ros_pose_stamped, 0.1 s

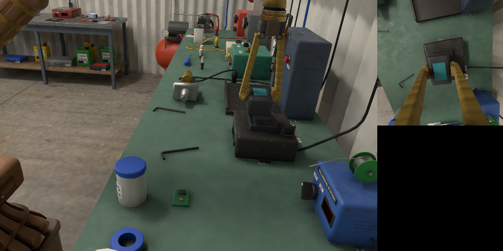R 1083 121 172, -1 1 -100, 100 -4 -1, 70. Camera 925 -752 499, -6 89 -46, 100 8 4
pose: {position: {x: 1.0829, y: 0.1214, z: 0.1721}, orientation: {x: -0.720, y: -0.694, z: 0.000, w: 0.005}}
gripper: {position: 0.0698}

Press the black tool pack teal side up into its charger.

pose: {position: {x: 1.0984, y: 0.1242, z: 0.1641}, orientation: {x: -0.708, y: -0.706, z: -0.003, w: 0.000}}
gripper: {position: 0.0591}
